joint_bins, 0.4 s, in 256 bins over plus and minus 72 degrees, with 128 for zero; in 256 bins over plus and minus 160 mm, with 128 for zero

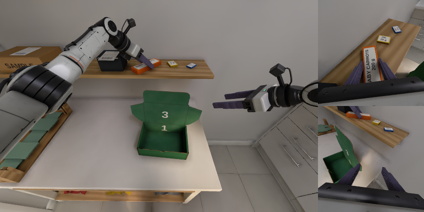R joints 105 80 -111 113 97 -33 -10, 538 -279 1038, 61 47 -64, 62 -79 0, 83. L joints 87 5 -49 27 74 -66 -32, 773 63 1099, 48 -50 -72, -71 -70 0, 57. Torso joints 404. Base. Head 0 44. Camera 152 0 1378, 72 0 -69, 0 -100 0

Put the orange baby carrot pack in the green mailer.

128 123 130 124 129 127 130 166 129 128 128 129 128 126 129 98 128 128 128 128 128 128
